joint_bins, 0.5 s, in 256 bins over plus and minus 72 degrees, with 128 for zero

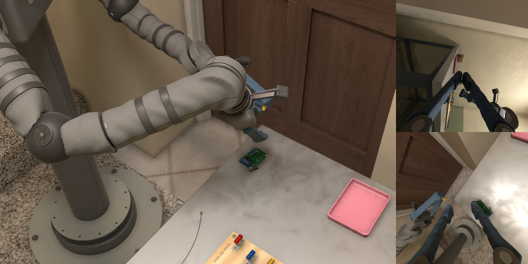R joints 51 41 -39 80 -133 98 -21, 653 -261 87, 24 45 -86, 29 -88 -38, 48. L joints 26 0 -44 72 -30 -3 -41, 671 -146 49, 78 -63 -1, 1 -1 100, 1. Camera 696 -1066 917, -15 67 -72, 99 14 -7

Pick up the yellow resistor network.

107 143 137 140 145 100 79 71 128 137 123 145 146 116 123 0
